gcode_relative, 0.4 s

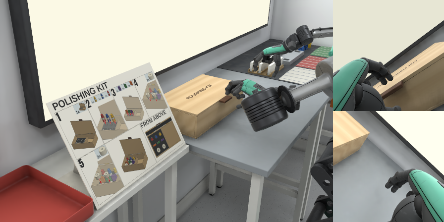R 486 -251 911, 18 1 -98, 98 9 18, 68, tips 15 5 124, 24 88 126, 7 88 125, -10 40 66, -21 39 59. L 469 86 900, 73 0 -68, -68 0 -73, 49, tips 15 -15 125, 24 -79 125, 6 -79 126, -10 -40 66, -22 -39 59. Base. Camera -60 1272 1439, 52 -74 -42, -82 -58 0

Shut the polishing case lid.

T1 G91 G1 X-2.7 Y-0.2 Z2.6 A0.0 B0.0 C0.0 S82.6
T1 M100 (thumb) -0.1 -5.3 0.1
T1 M100 (index) 0.1 5.6 0.1
T1 M100 (middle) 0.1 5.3 0.1
T2 G91 G1 X-17.4 Y-4.5 Z10.9 A0.4 B5.4 C0.0 S62.2
T2 M100 (thumb) -0.1 4.9 0.0
T2 M100 (index) 0.0 -5.4 0.1
T2 M100 (middle) 0.0 -5.4 0.0
